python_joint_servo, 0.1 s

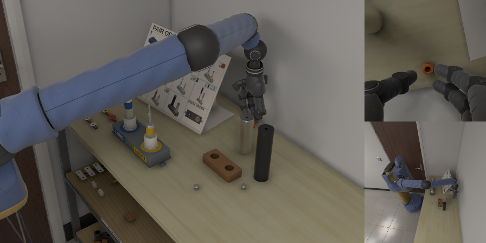R joints 109 22 -127 65 -68 26 60, 998 -262 61, 5 -1 -100, 30 95 0, 27, tips 0 -25 177, 15 25 178, -15 24 178. Torso joints 551. Base. Camera -178 -1323 1114, 51 64 -57, 78 -62 0
arm.servo_j([1.899, 0.381, -2.221, 1.126, -1.185, 0.447, 1.053])
arm.gripper.move(0.027)
arm.move_thumb(0.000, -0.025, 0.177)
arm.move_index(0.015, 0.025, 0.178)
arm.move_middle(-0.015, 0.024, 0.178)
torso.move(0.551)
base.move(0.000, 0.000, 0.000)

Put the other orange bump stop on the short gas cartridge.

arm.servo_j([1.884, 0.384, -2.213, 1.134, -1.170, 0.422, 1.066])
arm.gripper.move(0.028)
arm.move_thumb(0.000, -0.026, 0.177)
arm.move_middle(-0.015, 0.025, 0.178)
